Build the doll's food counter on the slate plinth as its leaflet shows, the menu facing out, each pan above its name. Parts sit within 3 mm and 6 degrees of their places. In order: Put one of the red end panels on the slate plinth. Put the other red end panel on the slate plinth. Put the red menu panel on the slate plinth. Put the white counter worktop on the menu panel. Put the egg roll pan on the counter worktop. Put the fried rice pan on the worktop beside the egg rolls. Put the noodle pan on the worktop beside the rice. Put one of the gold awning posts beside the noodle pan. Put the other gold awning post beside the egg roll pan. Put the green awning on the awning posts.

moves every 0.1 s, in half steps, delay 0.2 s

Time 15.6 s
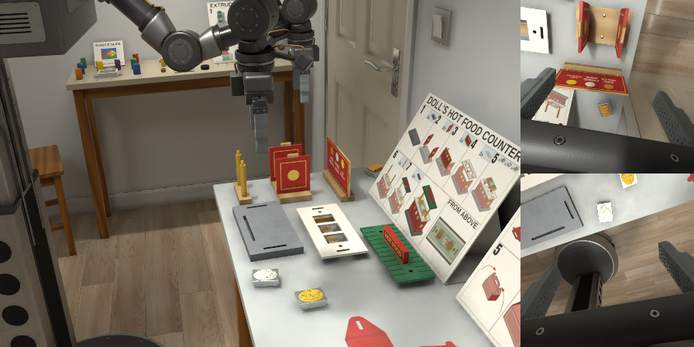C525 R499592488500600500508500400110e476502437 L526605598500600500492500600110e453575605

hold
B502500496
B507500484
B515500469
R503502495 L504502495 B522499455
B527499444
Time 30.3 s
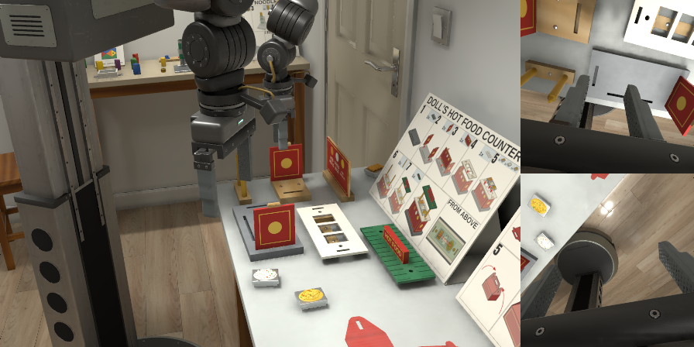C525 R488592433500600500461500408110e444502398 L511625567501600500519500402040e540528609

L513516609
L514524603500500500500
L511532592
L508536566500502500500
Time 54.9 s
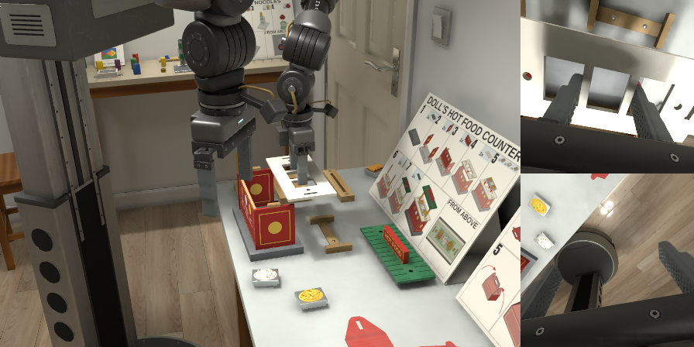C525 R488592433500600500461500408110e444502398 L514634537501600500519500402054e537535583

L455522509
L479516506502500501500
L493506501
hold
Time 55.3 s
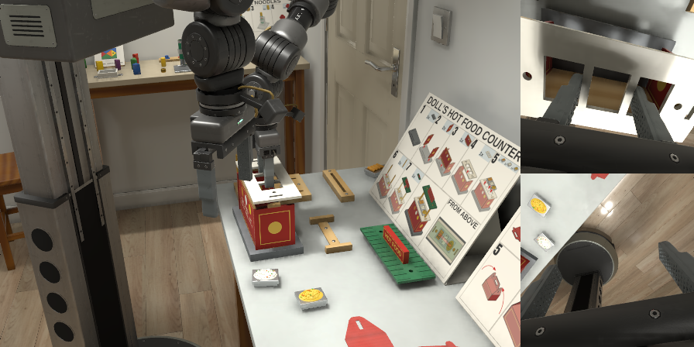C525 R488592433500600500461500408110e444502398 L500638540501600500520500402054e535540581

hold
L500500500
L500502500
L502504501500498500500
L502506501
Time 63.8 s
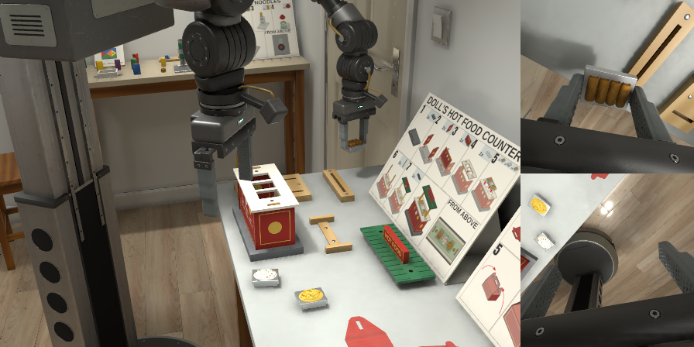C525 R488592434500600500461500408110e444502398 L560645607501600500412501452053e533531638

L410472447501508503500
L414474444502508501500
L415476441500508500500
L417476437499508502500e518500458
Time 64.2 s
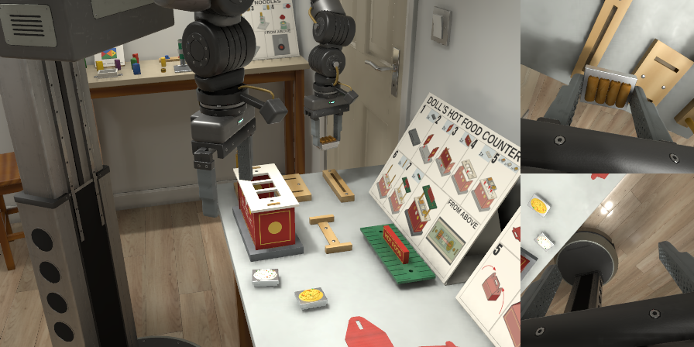C525 R488592433500600500461500408110e444502398 L540638596501600500409500458053e531527642

L419480434499508502500
L421482430500508500500
L422484426502508501500
L427486422501510503500
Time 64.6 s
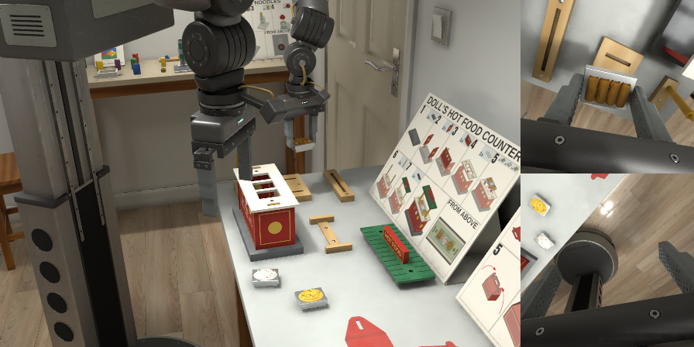C525 R488592433500600500461500408110e444502398 L523633582501600499407501463053e535528633

L431492417499510502500e515516387
L436496417500510500500
L441504420500512500500
L448512428500512500500
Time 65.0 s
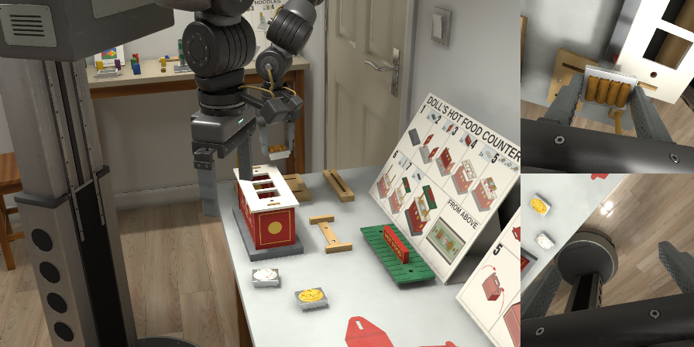C525 R488592433500600500461500408110e444502398 L506631563500600500404500471053e540533605

L466520450500512500500
L482522473500510500500
L492516489
hold
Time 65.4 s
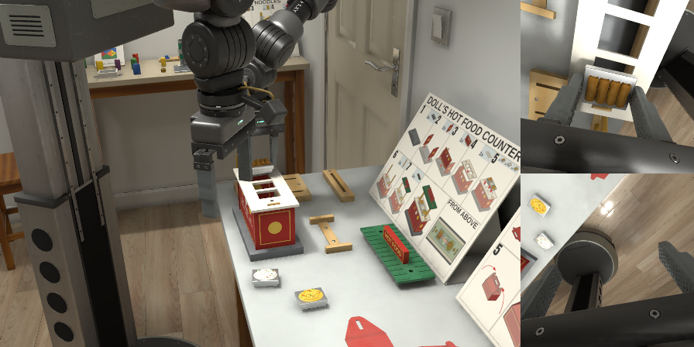C525 R488592433500600500461500408110e444502398 L498634552500600500402500478053e538537591

hold
hold
hold
L501502498
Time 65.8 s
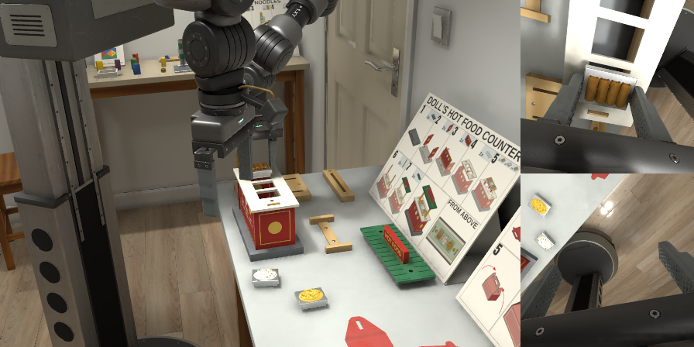C525 R488592433500600500461500408110e444502398 L497635551500600500402500479053e537539589

L503504499
L502506501
L499508502
L499510502
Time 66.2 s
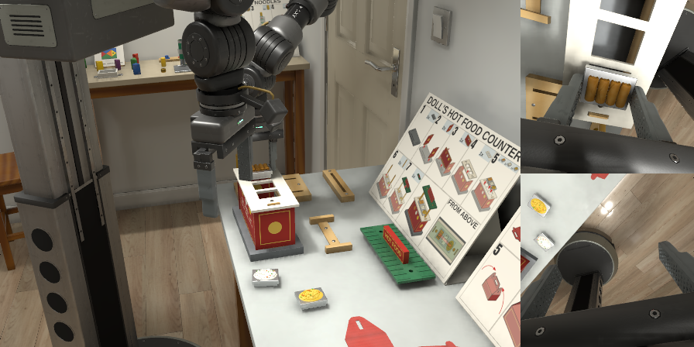C525 R488592433500600500461500408110e444502398 L498636551500600500402500479053e537539589

L500512500
L500512500
L500508500
L500504500
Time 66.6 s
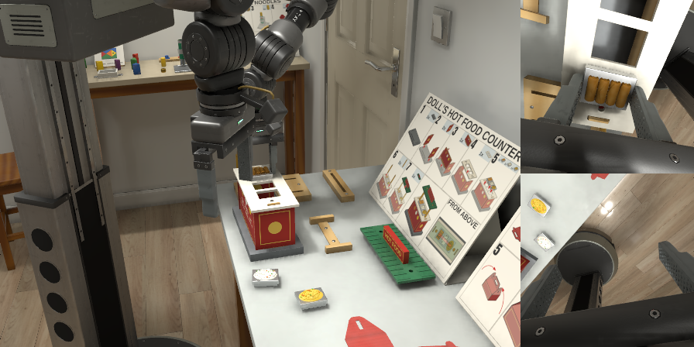C525 R488592433500600500461500408110e444502398 L498638551500600500402500479053e536541590

hold
L499502502500502500500
hold
L500502500500500500500
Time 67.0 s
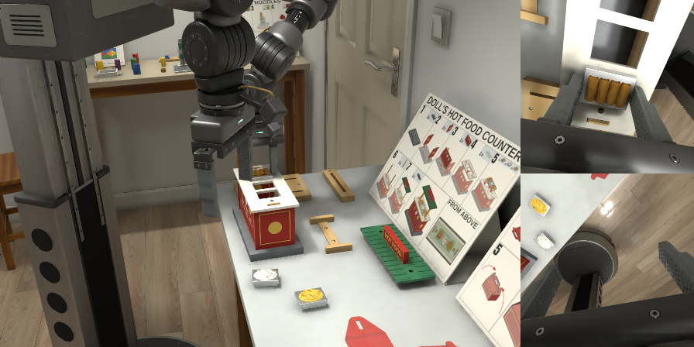C525 R488592433500600500461500408110e444502398 L498639551500600500402500480053e536542590

L500500500
hold
hold
hold
L500500500500500500515
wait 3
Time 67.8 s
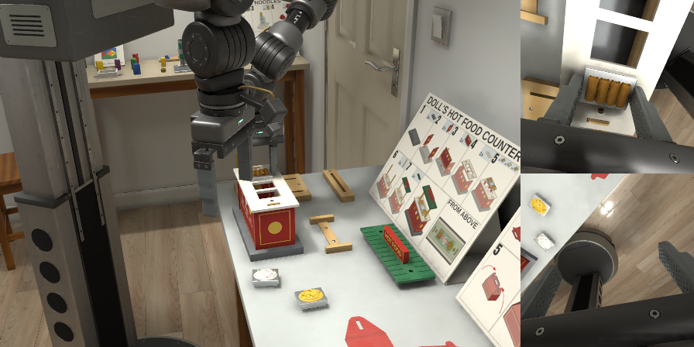C525 R488592433500600500461500408110e444502398 L498639551500600500402500480060e536542590

L500496500
L500482500
L501466503
L505456507
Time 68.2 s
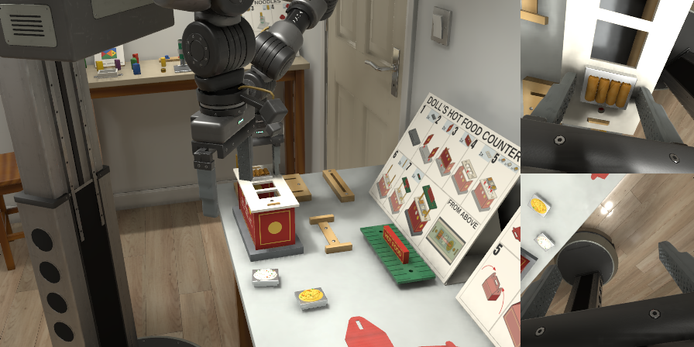C525 R488592433500600500461500408110e444502398 L498637551500600500402500480068e537541590

L518454518
L539452535
L558452550
L571456564
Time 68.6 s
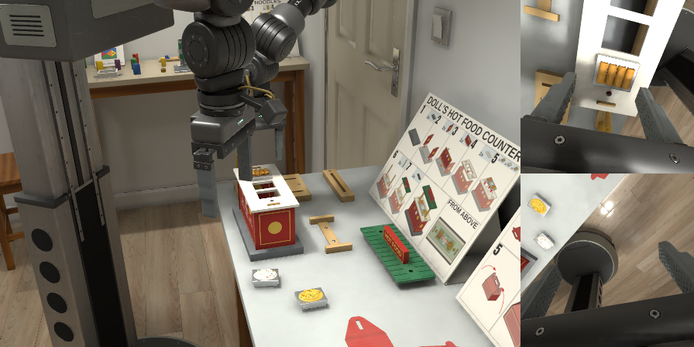C525 R488592433500600500461500408110e444502398 L502628555500600500402500480068e540532595

L576462568
L578468569e494452604
L578472569e487454599
L575474566502500501500
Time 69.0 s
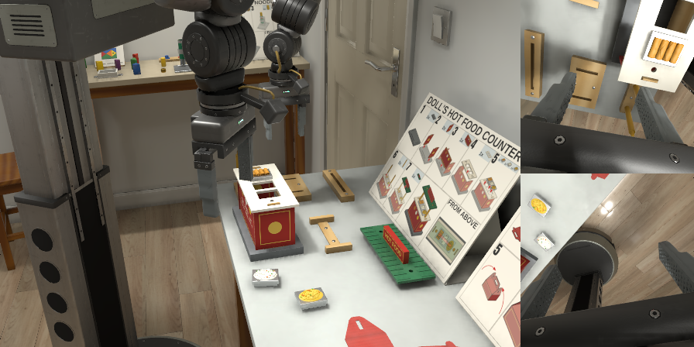C525 R488592434500600500461500408110e444502398 L516620567500600499402500480068e541524612

L569478560
L553484546
L534492530
L516496512
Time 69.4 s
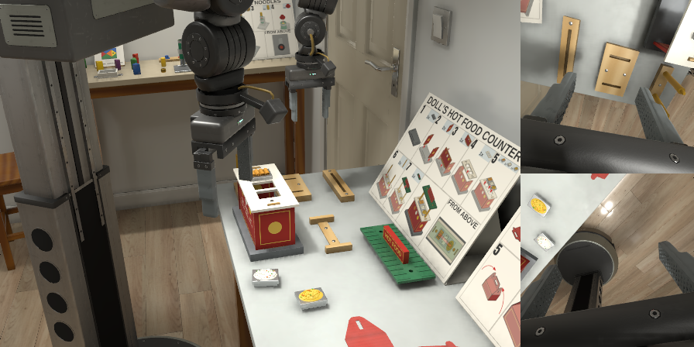C525 R488592433500600500461500408110e444502398 L531615581500600500402500480068e537515632

L504498502
hold
hold
B500500501
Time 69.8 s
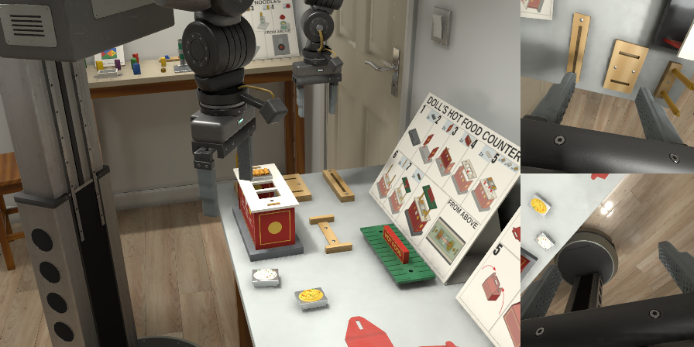C525 R488592433500600500461500408110e444502398 L535614583500600500402500480068e536514636

B500500509
B499500521
R501500503 B498500534
L499502506 B498500546
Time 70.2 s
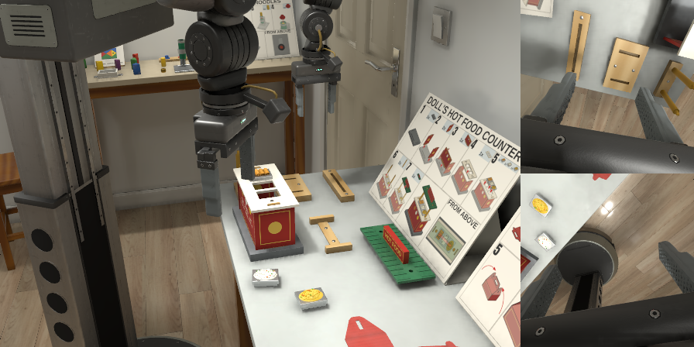C525 R491592435500600500464500407110e448502399 L533614587500600500403500477068e533514639

R502498505 B497500556
B496500564
B496500570
L497498501 B497500574
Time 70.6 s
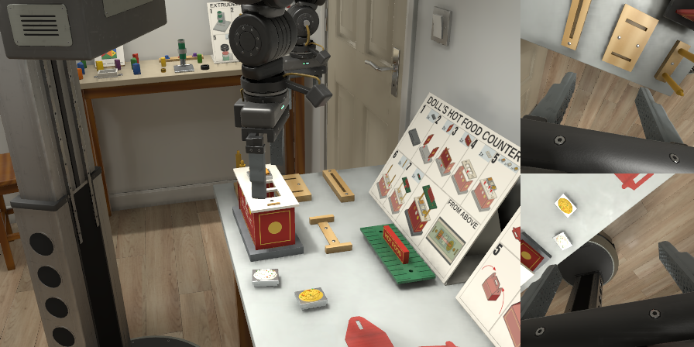C525 R505592449500600500477500403110e464502405 L526614605500600500407500464068e521514654

B497500574
R500500500 B496500574
B496500570
B496500565
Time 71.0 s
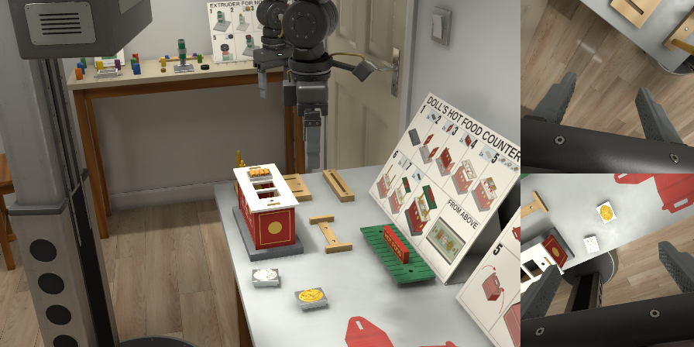C525 R525592477500600500502500400110e499502427 L506614633500600500419500442068e485514682

B497500558
B498500548
L502500496 B498500535
B498500524
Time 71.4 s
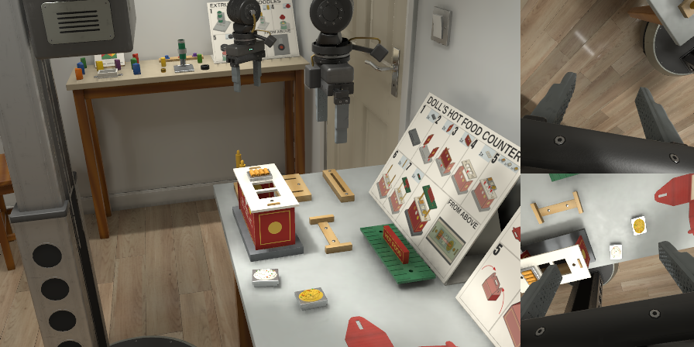C525 R534591500500600500520500402110e518502446 L488614650500600500430500428068e459514694

R500500496 B499500511
R499500493 L502498496
hold
hold
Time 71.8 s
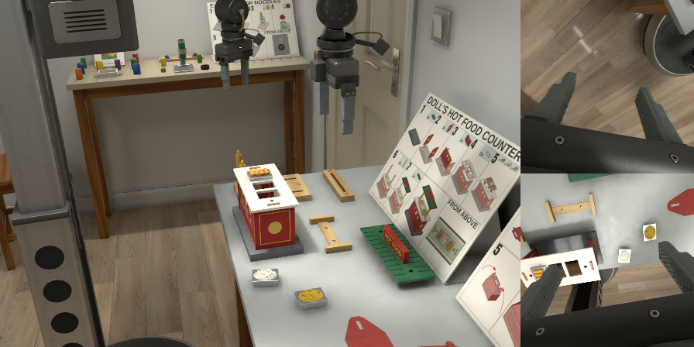C525 R535592505500600500525500403110e521502451 L483614653500600500434500425068e452514696

hold
hold
hold
hold
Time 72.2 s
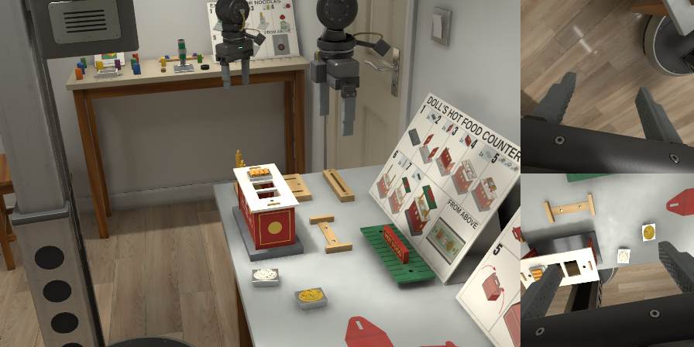C525 R535592505500600500524500403110e521502450 L483614653500600500434500425068e453514696

hold
R496504498500488500470e500492500
R493510496500474500500e500486504
R485522495500468500500e499496497
R478532491500466500500e498514495
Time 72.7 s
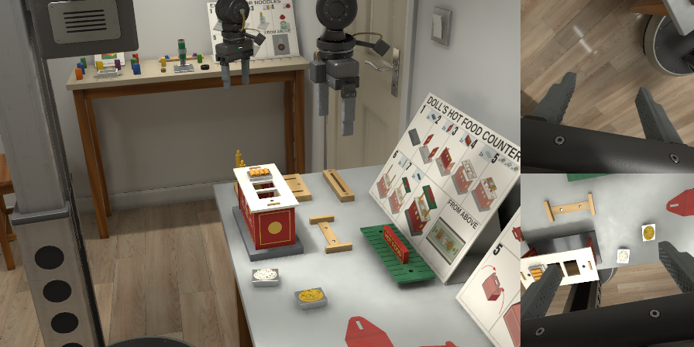C525 R535592505500600500528500404110e521502450 L483614653500600500434500425068e453514696

R470544488500466500500e498524490
R465554485500466500500
R458564482500464500500
R454572480500464500500e491560482
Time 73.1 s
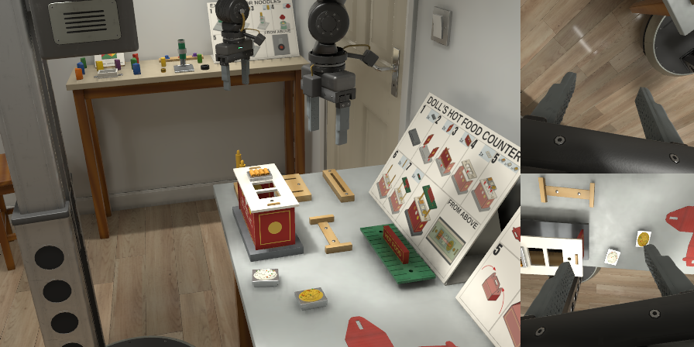C525 R531599503500600500551500414080e521503450 L483614653500600500434500425068e453514696

R452576479500464500500e489562481
R448580479500464500500e489558486
R448584479500464500500e487558485
R446586478502464501500e484560488
